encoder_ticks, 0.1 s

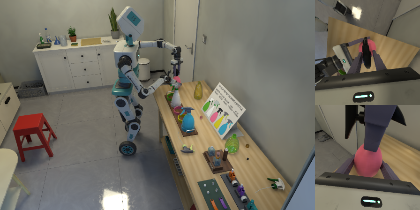R joints 40 31 -61 103 -141 41 12, 537 25 56, 53 64 -56, 77 -63 0, 87. L joints 92 8 -87 67 -89 94 -169, 528 14 165, 0 0 -100, 74 67 0, 40. Torso joints 381. Base. Camera 466 -2089 1239, -6 82 -57, 100 6 -2
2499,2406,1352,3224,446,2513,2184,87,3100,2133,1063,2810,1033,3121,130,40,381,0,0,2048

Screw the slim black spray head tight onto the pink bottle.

2499,2406,1351,3224,445,2513,2184,81,3101,2135,1061,2818,1029,3118,147,44,380,0,0,2048
